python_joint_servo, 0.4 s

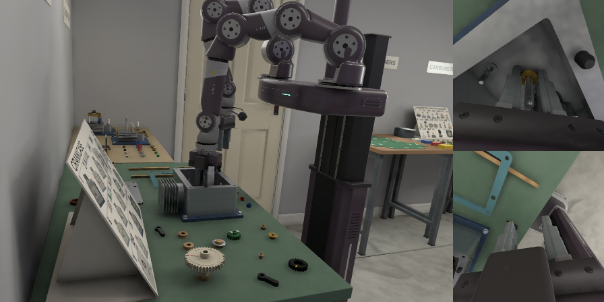R joints 13 33 54 116 0 -21 38, 234 -229 131, -1 0 -100, -77 -64 0, 40. L joints -33 68 22 85 0 5 81, 369 -8 43, 0 0 -100, -74 67 0, 23. Torso joints 906. Base. Camera 699 1017 426, -35 -91 -23, -94 34 8
right.servo_j([0.228, 0.569, 0.934, 2.018, -0.004, -0.374, 0.657])
right.gripper.move(0.040)
left.servo_j([-0.568, 1.189, 0.381, 1.481, -0.005, 0.089, 1.412])
left.gripper.move(0.023)
torso.move(0.906)
base.move(0.000, 0.000, 0.000)

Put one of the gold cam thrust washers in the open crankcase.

left.servo_j([-0.567, 1.190, 0.380, 1.480, -0.007, 0.091, 1.412])
left.gripper.move(0.038)
